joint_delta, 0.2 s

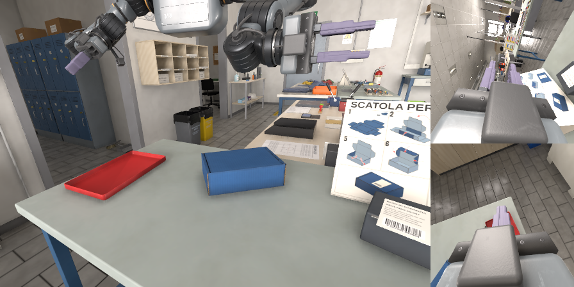R joints 35 49 -65 129 13 -97 75, 493 -229 390, 70 -33 -64, -42 -91 0, 0. L joints 67 43 -91 69 -28 -102 51, 632 524 408, 29 96 0, 0 0 -100, 30. Torso joints 645. Base. Camera 1046 390 377, -90 -26 -35, -26 97 -4

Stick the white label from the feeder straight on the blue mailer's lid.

R501500498500499501502500 L499499498498501501501500 B500500500
